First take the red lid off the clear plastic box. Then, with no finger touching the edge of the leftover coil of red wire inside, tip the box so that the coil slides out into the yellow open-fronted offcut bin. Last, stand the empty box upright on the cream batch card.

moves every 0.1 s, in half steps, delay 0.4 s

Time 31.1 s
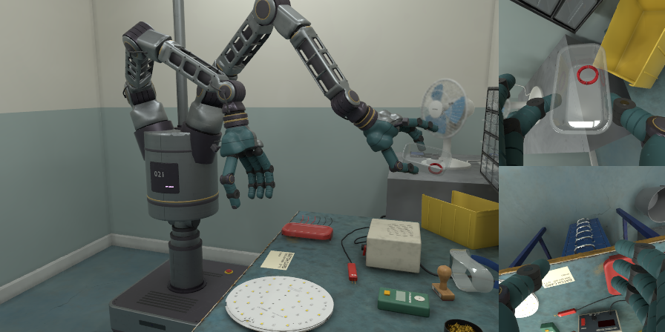C510 R489581581513599491560499580112t500428732i537568735m500568735r463568735e393445645 L650556617582555516457578454070t500551732i537376733m500453734r463375732e518422642

R393466480506518506500 L518496499532514487500
R393466480506518506500 L520498499532514487500
R393466480504516504500e444488502 L520500501532514487500
R393468482504516504500e446490504 L520498501534514487500
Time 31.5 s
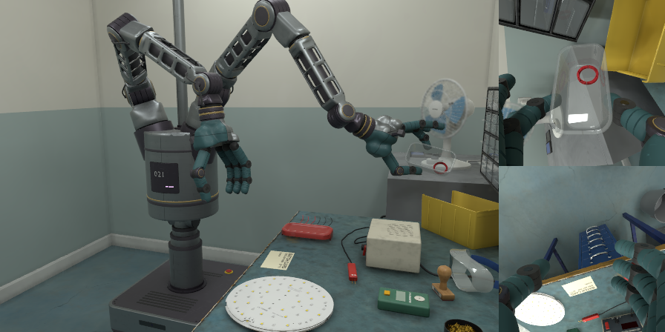C510 R467575577510599492569499573112t500428732i537568735m500568735r463568735e380437646 L654557617589544515460589477070t500551732i537376733m500453734r463375732e517428635

R393468482504516506500e452492504 L518498497534512487500
R405470484504516506500e462494505 L514498493534510489500
R416472485504514504500e470496503 L512500492534510489500
R440480490504510504500 L508498488536510491500
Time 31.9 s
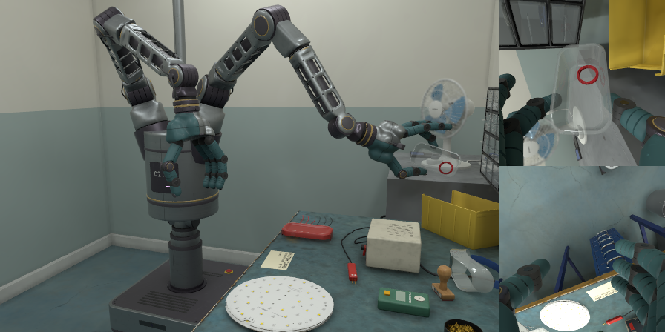C510 R446569573507599493577499564112t500428732i537568735m500568735r463568735e366432649 L659557616593532515467594504070t500551732i537376733m500453734r463375732e517437628

R460486495 L507498486536508491500
R484492499502502502500 L507498484536506491500
L505500484536506493500
R500496502 L503496482536506493500
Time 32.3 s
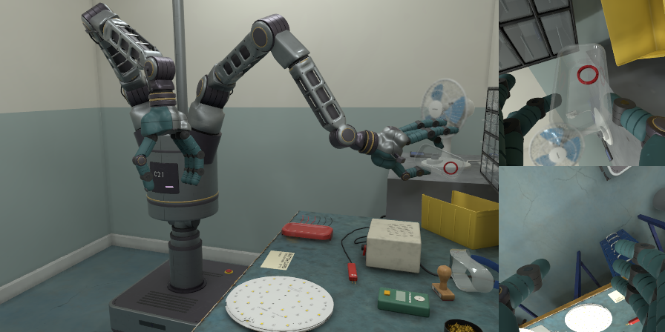C510 R429564569505600494583499556112t500428732i537568735m500568735r463568735e358429651 L662557614596523515474592530070t500551732i537376733m500453734r463375732e515447622

R500496504500500502500 L501494480534506495500
R498496504 L497498480532506497500
L499496482528504497500
L498496490520502497500
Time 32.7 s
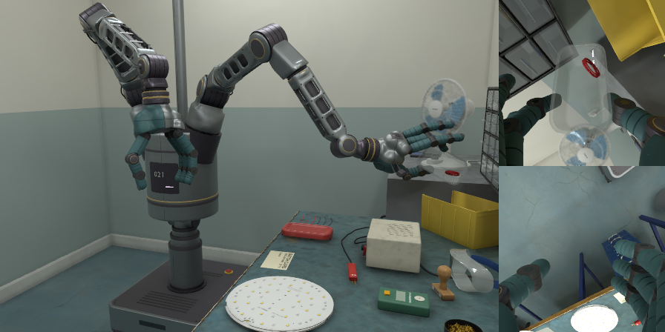C510 R427563569504600495583499555112t500428732i537568735m500568735r463568735e357429651 L663557610598514515480581554070t500551732i537376733m500453734r463375732e513455617

L498496494512502496500
hold
L498496502
L500494504500500500500
